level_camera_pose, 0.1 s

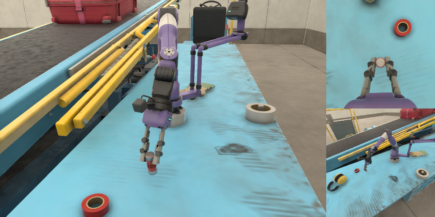R -35 341 548, -18 88 -44, -91 3 42, 21. Camera 1186, 0 36 93, 100 1 0
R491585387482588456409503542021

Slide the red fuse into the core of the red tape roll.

R478585377479584450409502542012
